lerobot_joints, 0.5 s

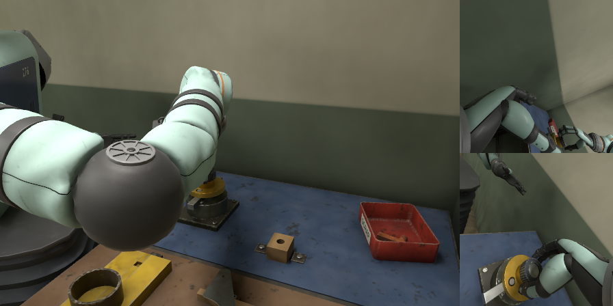R joints 72 51 -59 115 104 -70 12, 420 -31 98, 0 -1 -100, 14 99 -1, 46, tips 12 10 105, 20 69 106, 6 69 106. L joints -58 8 -1 141 -54 39 158, 220 210 104, 55 -78 31, -83 -49 24, 81, tips 13 10 103, 18 -89 104, 3 -90 105. Torso joints 234. Camera 361 -676 394, 16 92 -37, 98 -18 -3
{"right_j1.pos": 71.7, "right_j2.pos": 50.6, "right_j3.pos": -59.2, "right_j4.pos": 114.7, "right_j5.pos": 103.8, "right_j6.pos": -70.5, "right_j7.pos": 12.4, "right_grip.pos": 58, "right_thumb_x.pos": 12.4, "right_thumb_y.pos": 10.3, "right_thumb_z.pos": 104.6, "right_index_x.pos": 20.0, "right_index_y.pos": 69.3, "right_index_z.pos": 105.5, "right_middle_x.pos": 5.6, "right_middle_y.pos": 69.5, "right_middle_z.pos": 105.9, "left_j1.pos": -58.3, "left_j2.pos": 8.1, "left_j3.pos": -0.7, "left_j4.pos": 140.6, "left_j5.pos": -54.3, "left_j6.pos": 39.0, "left_j7.pos": 157.8, "left_grip.pos": 100, "left_thumb_x.pos": 12.7, "left_thumb_y.pos": 10.4, "left_thumb_z.pos": 103.3, "left_index_x.pos": 17.8, "left_index_y.pos": -89.0, "left_index_z.pos": 104.3, "left_middle_x.pos": 3.4, "left_middle_y.pos": -89.5, "left_middle_z.pos": 105.2, "t1.pos": 234.0}

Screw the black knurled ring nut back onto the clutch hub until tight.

{"right_j1.pos": 77.0, "right_j2.pos": 39.1, "right_j3.pos": -59.6, "right_j4.pos": 91.6, "right_j5.pos": 143.9, "right_j6.pos": -100.5, "right_j7.pos": -39.0, "right_grip.pos": 28, "right_thumb_x.pos": 12.6, "right_thumb_y.pos": 16.6, "right_thumb_z.pos": 104.7, "right_index_x.pos": 19.8, "right_index_y.pos": 62.0, "right_index_z.pos": 105.5, "right_middle_x.pos": 5.6, "right_middle_y.pos": 61.3, "right_middle_z.pos": 104.9, "left_j1.pos": -58.5, "left_j2.pos": 8.0, "left_j3.pos": -0.7, "left_j4.pos": 140.8, "left_j5.pos": -54.3, "left_j6.pos": 39.1, "left_j7.pos": 157.6, "left_grip.pos": 100, "left_thumb_x.pos": 12.7, "left_thumb_y.pos": 10.2, "left_thumb_z.pos": 103.3, "left_index_x.pos": 17.8, "left_index_y.pos": -89.0, "left_index_z.pos": 104.3, "left_middle_x.pos": 3.4, "left_middle_y.pos": -89.4, "left_middle_z.pos": 105.3, "t1.pos": 233.9}
